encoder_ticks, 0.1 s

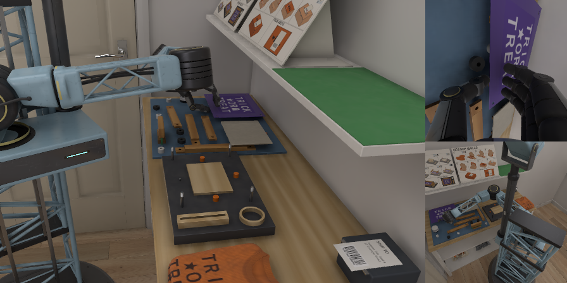R joints -70 85 79 97 -129 92 107, -141 810 53, 34 62 -71, 33 63 71, 26, tips 0 -26 176, 30 24 178, 0 23 178, -30 24 178. Torso joints 476. Base. Camera 1039 -95 621, -70 55 -45, 60 80 4
1257,3010,2951,3150,577,3090,3266,26,0,-26,176,30,24,178,0,23,178,-30,24,178,476,0,0,2048

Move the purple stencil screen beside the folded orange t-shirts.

1259,3012,2942,3128,572,3068,3252,27,0,-27,176,30,24,178,0,24,178,-30,24,178,476,0,0,2048
